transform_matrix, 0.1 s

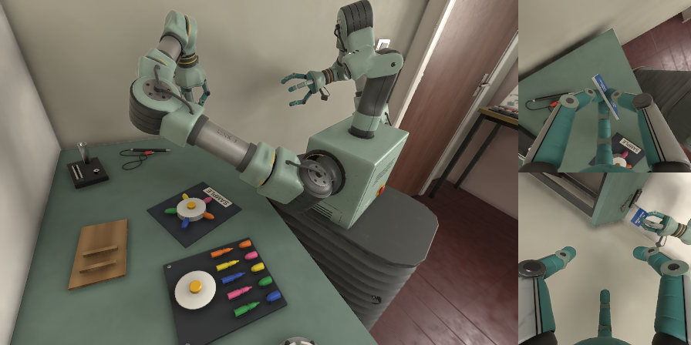R 418 -214 1035, 52 76 -39, 20 34 92, 93, tips 0 -55 147, 47 27 147, -47 28 147. L 522 173 1018, 14 -26 -95, -34 -92 20, 1, tips 0 10 146, 6 -5 145, -6 -5 144. Base. Camera -161 648 1324, 51 -64 -57, -74 -67 10
right matrix: -0.829 0.202 0.522 0.418 0.559 0.338 0.757 -0.214 -0.024 0.919 -0.393 1.035; gripper: 0.093; thumb: 0.000 -0.055 0.147; index: 0.047 0.027 0.147; middle: -0.047 0.028 0.147
left matrix: 0.930 -0.339 0.141 0.522 -0.295 -0.919 -0.264 0.173 0.219 0.204 -0.954 1.018; gripper: 0.001; thumb: 0.000 0.010 0.146; index: 0.006 -0.005 0.145; middle: -0.006 -0.005 0.144
base: 0.000 0.000 0.000

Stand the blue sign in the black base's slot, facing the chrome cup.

right matrix: -0.829 0.202 0.522 0.418 0.559 0.337 0.758 -0.214 -0.023 0.920 -0.392 1.035; gripper: 0.094; index: 0.047 0.028 0.147; middle: -0.046 0.028 0.147
left matrix: 0.936 -0.317 0.156 0.529 -0.275 -0.931 -0.240 0.216 0.221 0.181 -0.958 1.009; gripper: 0.000; thumb: 0.000 -0.003 0.139; index: -0.007 0.005 0.136; middle: 0.006 0.005 0.135
